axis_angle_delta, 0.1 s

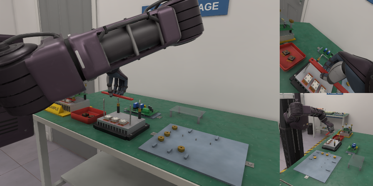R 441 -5 151, -2 14 -99, 99 14 0, 9, tips 13 29 104, 18 51 105, 4 50 105, -11 48 102, -23 47 92. Base. Camera -59 -476 324, 80 55 -24, 57 -82 2

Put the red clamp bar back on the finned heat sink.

position: 0.0 0.2 -1.4; rotation: -0.11 0.30 0.95 0.5; gripper: 0.0; thumb: -0.1 1.7 -0.7; index: 0.0 -1.1 -0.4; middle: 0.0 -0.4 -0.2; ring: 0.0 -0.4 -0.2; little: 0.0 0.0 0.0
base: 0.0 0.0 0.0
